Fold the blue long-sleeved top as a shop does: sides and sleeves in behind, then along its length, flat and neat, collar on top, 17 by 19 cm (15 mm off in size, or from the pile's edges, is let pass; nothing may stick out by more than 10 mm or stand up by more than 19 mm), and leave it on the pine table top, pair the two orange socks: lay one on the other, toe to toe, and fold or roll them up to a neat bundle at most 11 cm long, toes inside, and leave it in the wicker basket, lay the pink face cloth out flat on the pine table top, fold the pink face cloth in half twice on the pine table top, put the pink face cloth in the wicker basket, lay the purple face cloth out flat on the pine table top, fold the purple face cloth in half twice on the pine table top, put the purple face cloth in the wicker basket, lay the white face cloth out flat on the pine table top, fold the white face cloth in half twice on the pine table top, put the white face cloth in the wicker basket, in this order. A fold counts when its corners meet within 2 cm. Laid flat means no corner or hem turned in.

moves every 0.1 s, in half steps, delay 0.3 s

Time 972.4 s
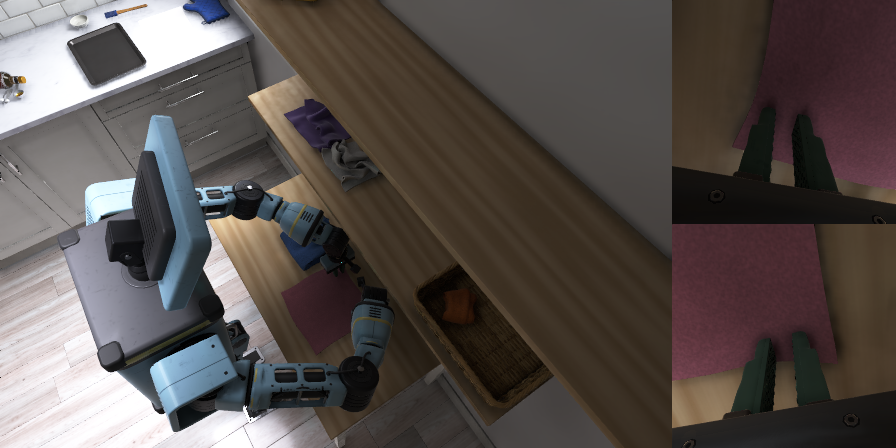C559 R516857371495600506585501553016e500765303 L493857412503600494415500448016e421780441

R514500505502500499500 L511502505
hold
hold
R499490498 L498490501
R495478494 L493478500e495486524
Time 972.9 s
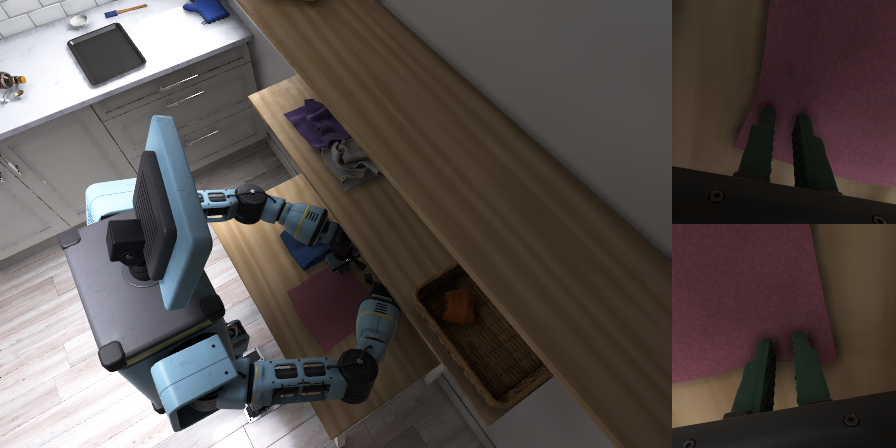C559 R521857373495600506585501553016e500766306 L497857413503600494415500448016e424779437

R485472483 L481472494e490484537
R469474471 L465472486
R454472457 L446474480
R446468450 L438470476
R450464452498502501500 L439466478500498500500
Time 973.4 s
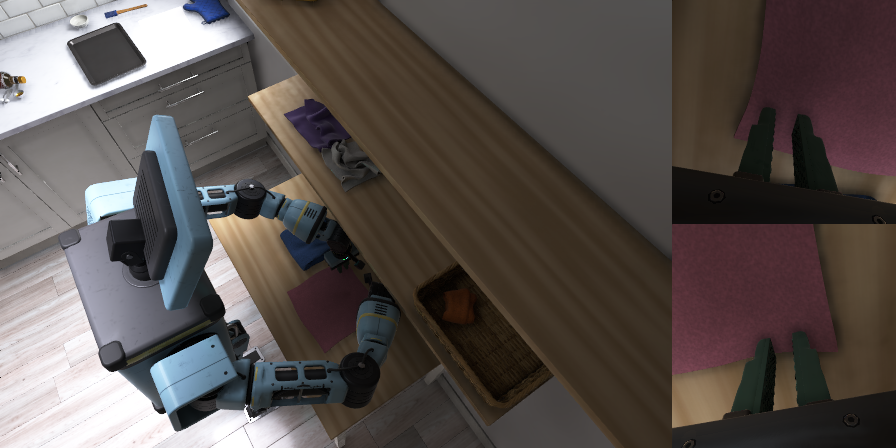C559 R520853372496600506585500553016e501763303 L495852413504600494415500448016e423777441

R459460461500506503500e498470450 L445460483497494500500
R467454465502508503500e495468449 L453452487496490498500
R472446466502510503500 L456446490497490500500
R479438468501510502500 L459438491497490500500
R483438473501510502500 L462438493497490500500
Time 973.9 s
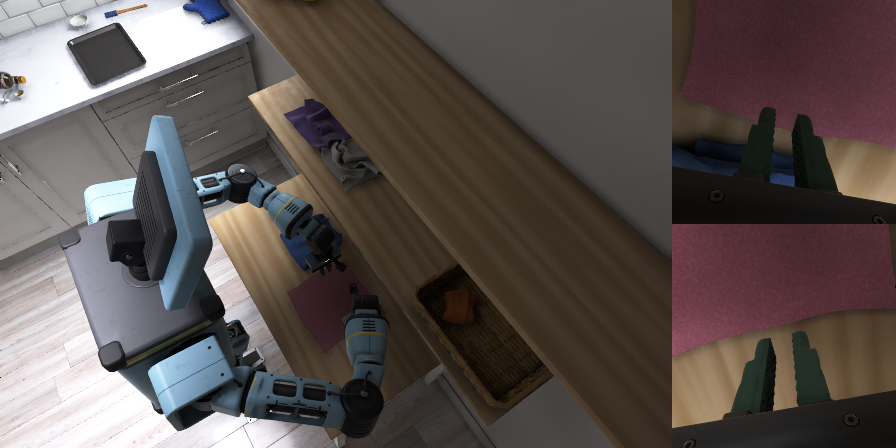C559 R507843360496600507586500551016e501756287 L480843407505600494416501446016e415776455

R491462484501506502500 L479460498
R496490495
L502502499498500501500e503494500
R501500502 L502500499
hold
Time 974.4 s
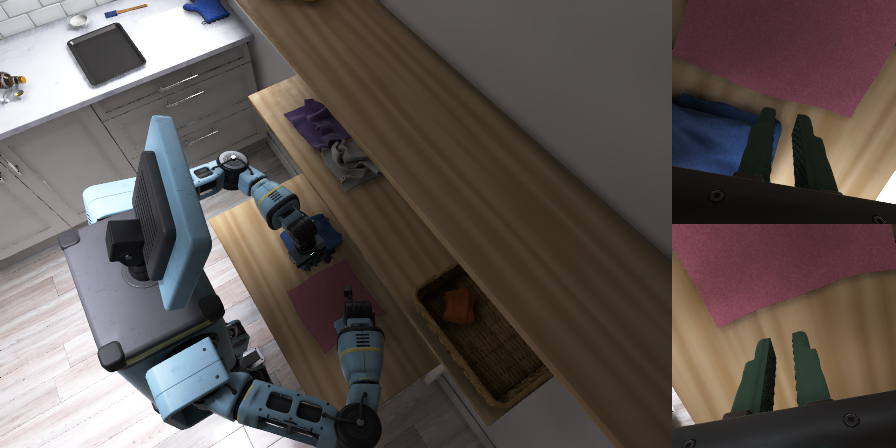C559 R502829352496599509590500543016e499749274 L470829405507599492421501439016e410771463

R502502503502500499504 L501502502500500500504
R514516512506496495500 L518516507501504492500
R525530524511492492505 L535530514504508485504
R532536531515492489500 L541538519503508483500
R535536534516492488504 L543536518503508480504
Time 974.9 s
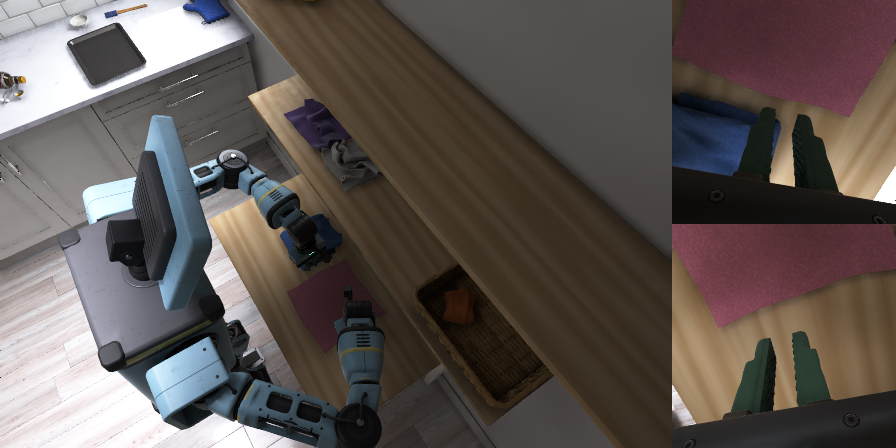C559 R502829352496599510590500543019e499750274 L470829406507599492421500439020e410770464

R536534533516492488500e503516515 L543534521503508480500
R536534533515492489500e504516519 L544534520503508483500
R538534535511494492500e504520526 L545534521502508486500
R540534535508496497503e503522535 L547534520500506493503
R544536537501498504500e506522552 L548536522497502502500
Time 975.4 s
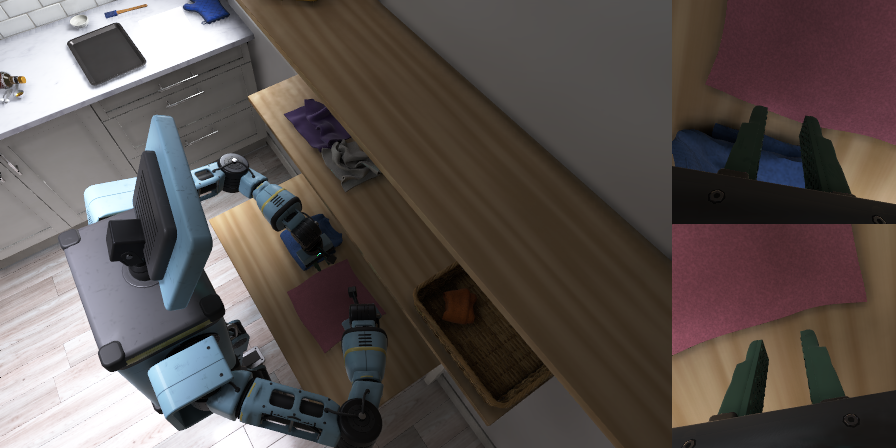C559 R511838360504597522586485549028e500755278 L481838410522597494418515445028e409775463

R545536539496498508500 L552534524493500508500
R543536535493500510500 L548536522493500510500
R537532530494500512500 L541530519494500512500
R526528518492500513500 L527526513492500513500
R514526509491500514500 L514524509491500514500
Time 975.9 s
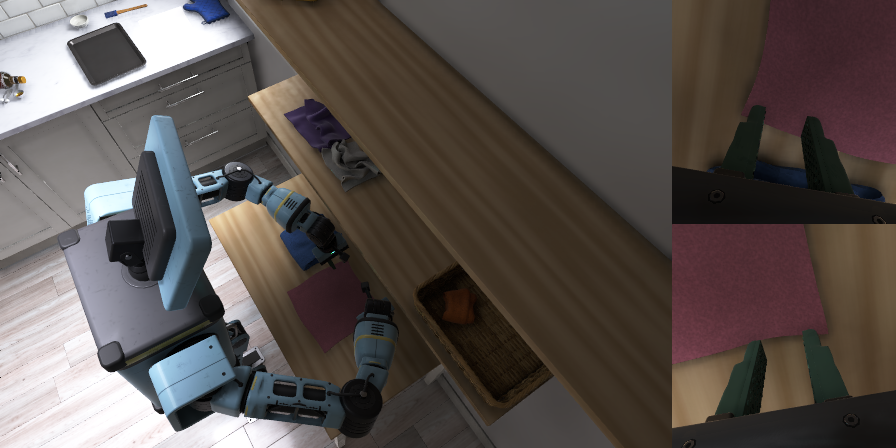C559 R522848370502597526584484552031e501761290 L494848416525596491416516448031e413778456

R509522506489500515500 L506522505490500517500
R502520503491500514500 L504518502492500516500
R501510502494500509500 L503510500496498508500
hold
L498502501500500500500
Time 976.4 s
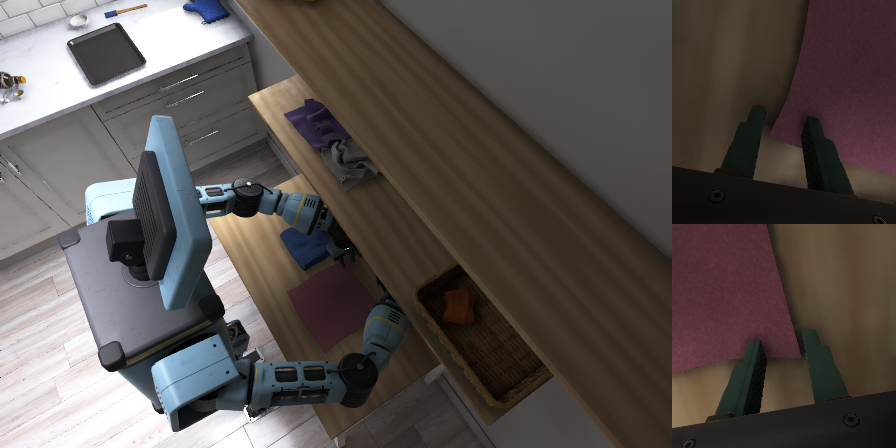C559 R528856375489598518585500553031e500768306 L501855420511598482415500448031e422779441

hold
R500502500
R500502500500500500496 L500502500500500500496
R499502498
R496502498500500500494 L499502498500500500494
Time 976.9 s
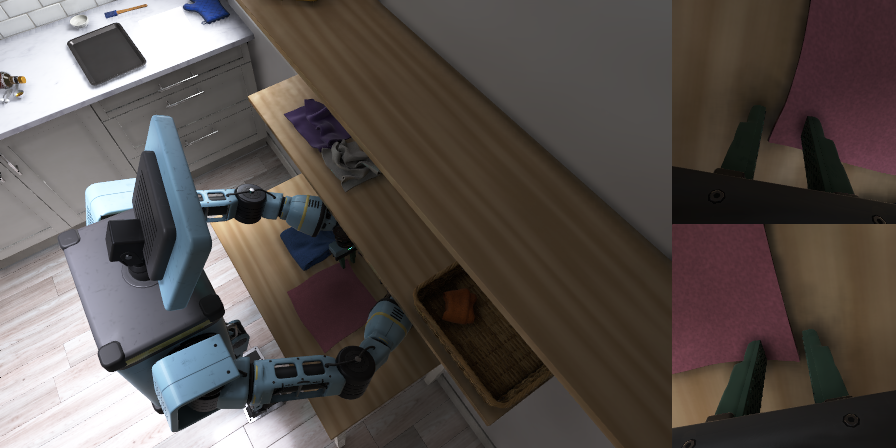C559 R529857375485598515585505553031e499770309 L501857420507598480415496448031e424779437

L496502498
R497502500502500499495 L496502498502500499495
R496502498 L496502498
R498502497500500500495 L496502498500500500495
R498502497
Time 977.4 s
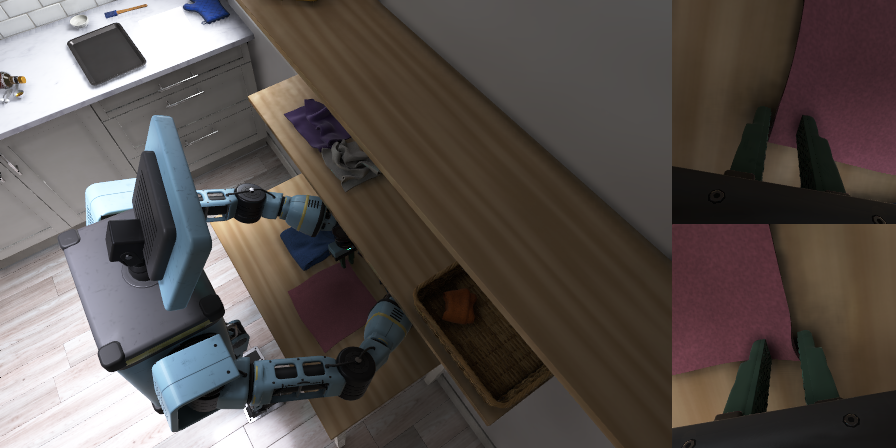C559 R528857375485598515585505553019e499770309 L500857419507598480415495448019e423779438

R498502497500500500496 L497504500500500500496
R498502497 L496502498
R498502497499500498497 L496502498500500500497
R496502498 L496504498
R498504497500500500495 L494504499500500500495
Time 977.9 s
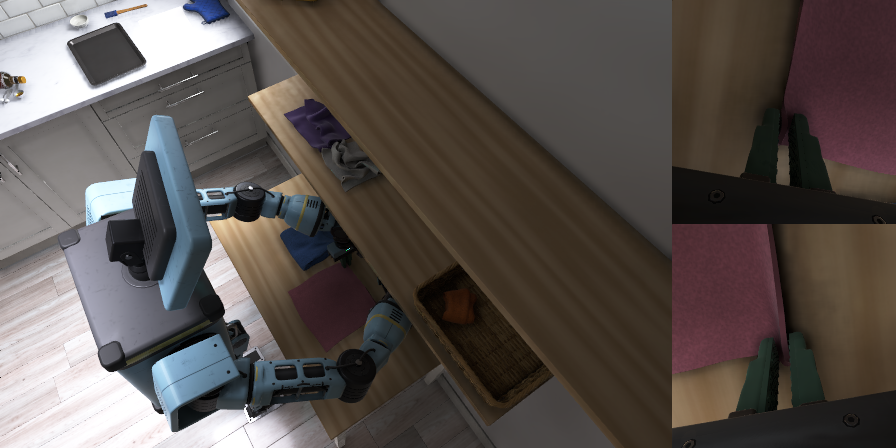C559 R527857375485598516585505553011e499769307 L500856419507598480415496448010e422780439

R498504497
R496504498 L496504501
R498504497 L497504500
L497504500
hold
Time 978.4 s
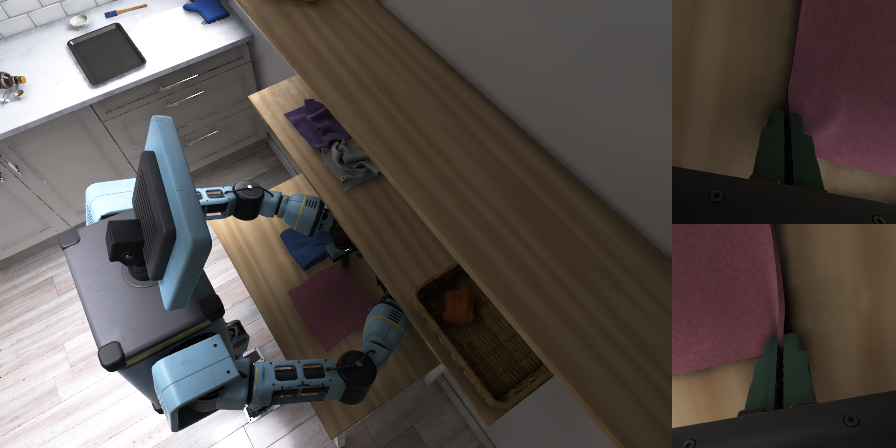C559 R526857374485598516585504553003e499769306 L499856418508598479415496448003e421780441

hold
R496490495503502490500 L497492500509498491500
R491478491506502478500e512466452 L493480498517498483500
R487468489510500476500e510458446 L489470495517500480500e477482554
R483466487511500477500 L484466492516500481500
R479466485510500480500 L479466488514500482500
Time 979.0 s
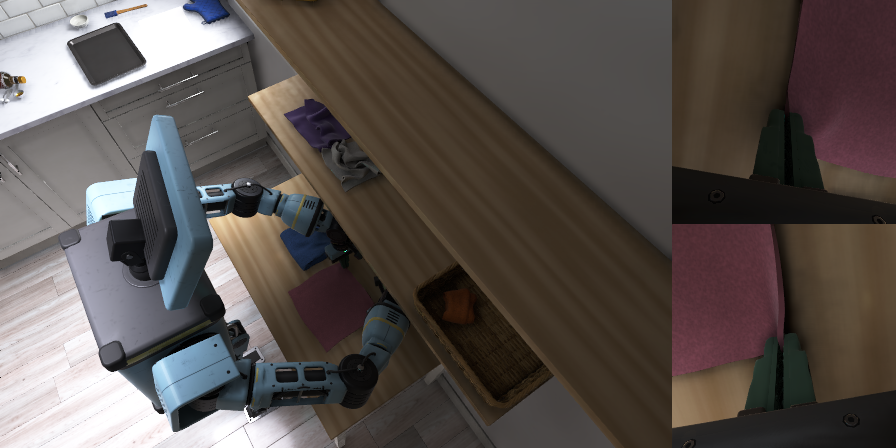C559 R525856373490598517585499552003e500768304 L498855418512598484415502447002e420780443

R473466483510500483500 L472468486511500485500
R469464481511500485500 L467466482509500486500
R465466479509500486500 L466464480509500486500
R464470477506500488500 L463470480508500487500
R464472477505500489500 L462474478506500491500
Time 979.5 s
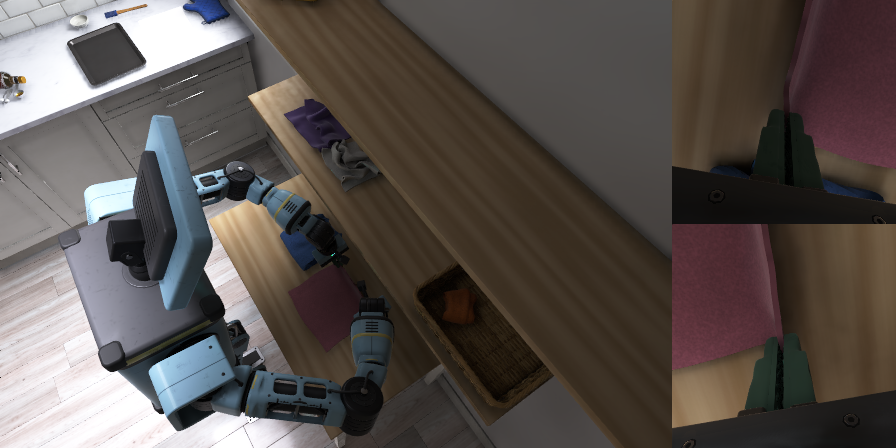C559 R519846370510596527583477551003e501759289 L492846415529596497417523449002e414776456

R461476477504500492500 L459478478505500494500
R460480475505500494500 L458480476505500494500
R458488473504500495500 L457488475504500495500
R458494473501500494500e490498473 L457496475504500495500
R457500475501500494500e491500477 L457502475
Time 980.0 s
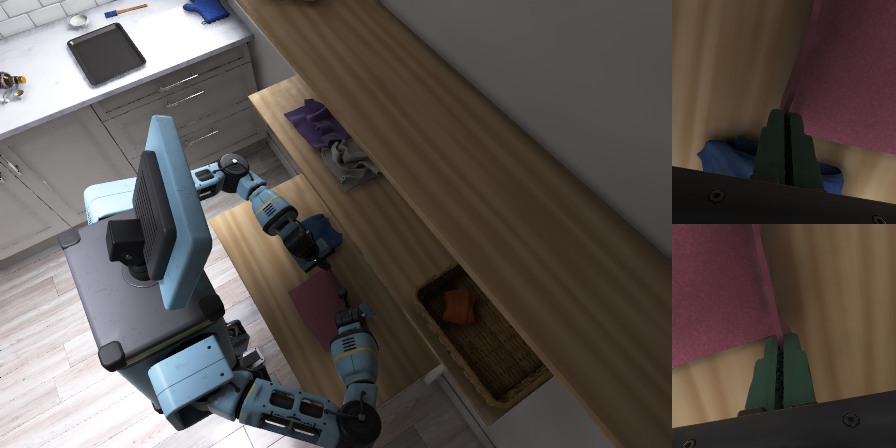C559 R509838364520592533580465549003e499756276 L482838408539592503420535451002e409774463

R457506475502500496500 L457504475503500498500
R456512473 L455510476503500498500e496512498
R458514473500500497500 L458514476502500496500e496514498
R475510483 L475510486
R494504495502500499500 L492504496
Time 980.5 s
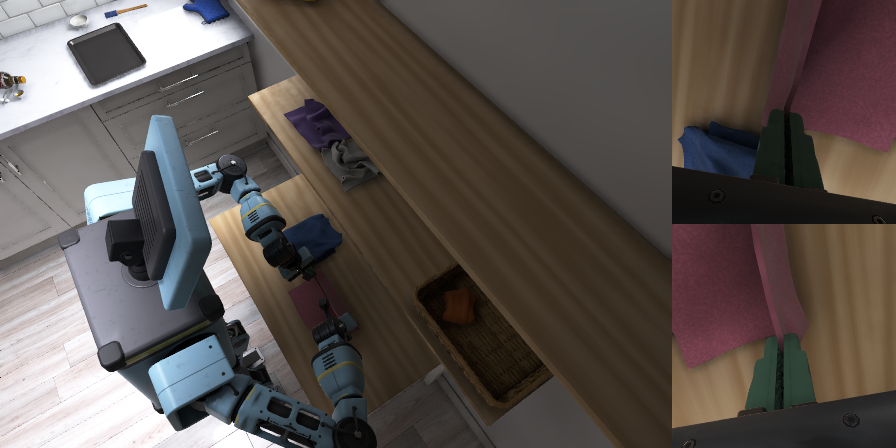C559 R497837356524591535578461548003e496756268 L470837401542590505422539452002e406777464

hold
hold
hold
hold
hold
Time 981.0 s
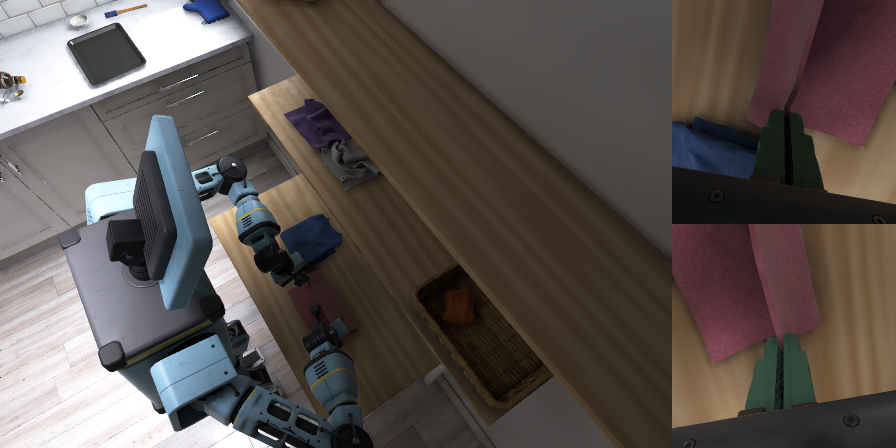C559 R492839354525590536578460548003e494759265 L465839399544590506422541452002e405779463

hold
R492510496 L489512495502500499500
R484522492500500497500 L479522491
R482526489502500496500 L473526487503500498500
R483524490502500496500 L476524488
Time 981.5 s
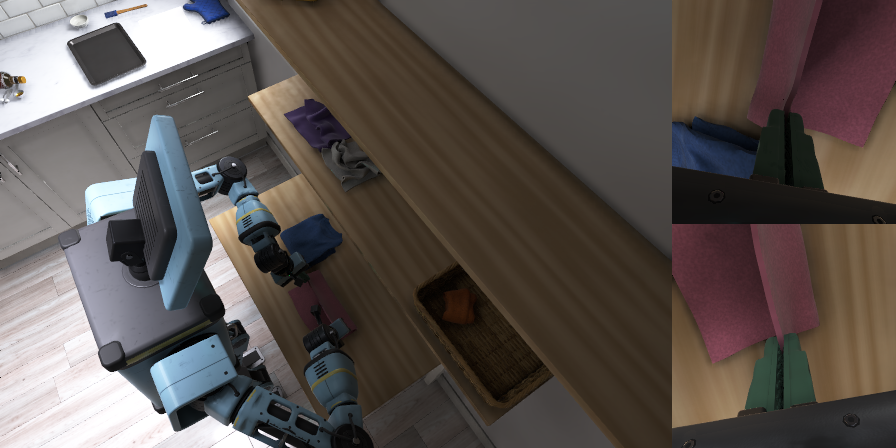C559 R492839354525590536578460548003e494759265 L465839398544590506422541452002e405779463

R485524489502500496500 L476526488502500496500
R485526489 L477526489502500496500
R485526489502500496500 L479526491502500496500
R485526489 L480528490503500498500
R485526489502500496500 L480530490503500498500
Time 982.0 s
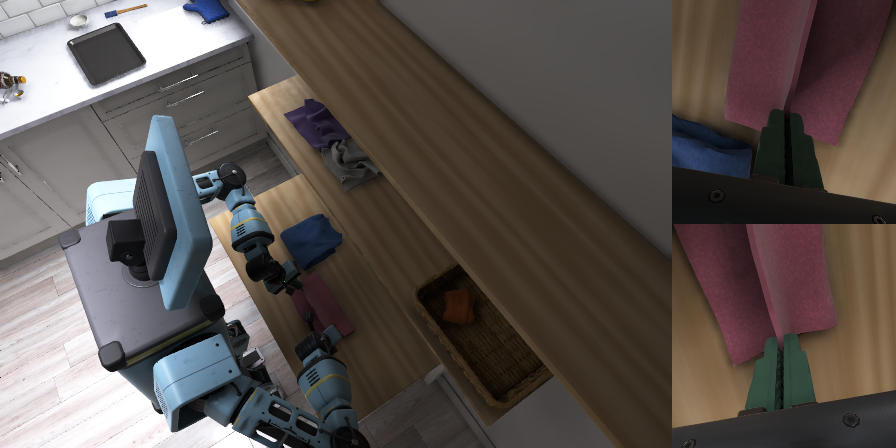C559 R487846351527589537577457548003e493763264 L458846395546589507423544453002e403784462

R486524491502502496500 L481526491502500496500
R491516494 L488516494
hold
hold
hold
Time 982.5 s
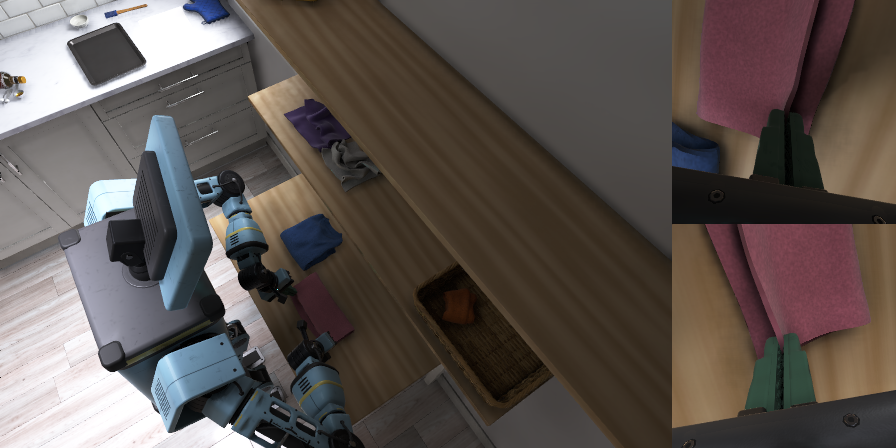C559 R483853348529587539576454546003e490769263 L453853392549587509425547454002e401790459

hold
R499500498500500497510 L498500501502500499510
R498500497500500497513 L497500500502500499512
R495500496500500500500 L495500496
R492498496500500500508 L494500495500500500507
R490496493 L491498494
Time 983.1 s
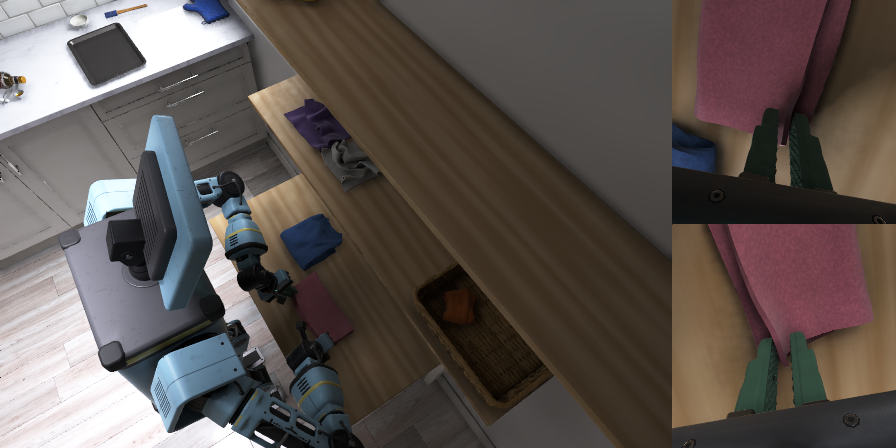C559 R483853348530587539575453546016e490769263 L453854392549587509425547454014e401791459

R489492491500500500508 L489492495500500500507
R489486491 L489486495e506492501
R491484494500502503500 L490482497498498501506
R496482498502512506500 L492478503495498504500
R500482500503524510500e504492502 L493476510490496507507
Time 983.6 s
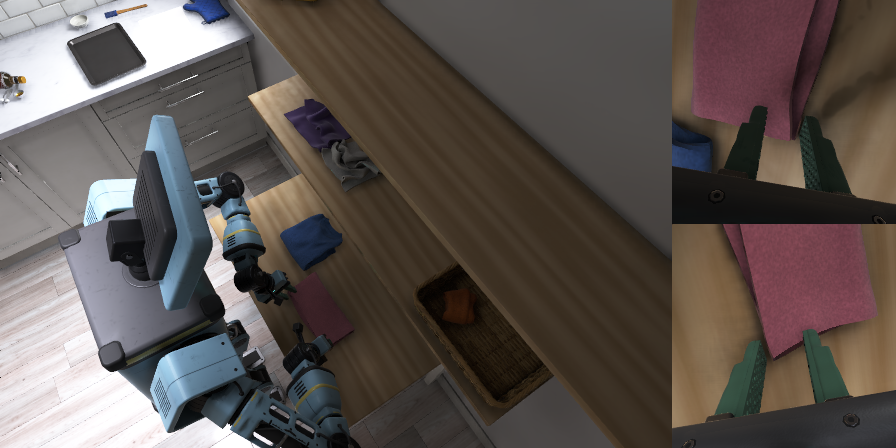C559 R480852346530587539575453546032e489769261 L451852391549587509425547454028e400791459

R503480500503530515500 L491470519487494509500
R505478504505530514503 L490464524487496509507
R505480504505528514500 L491462529488496507500
R505480504503530515500 L491462531488494507507
R506480505502530513500 L490468530487496509500
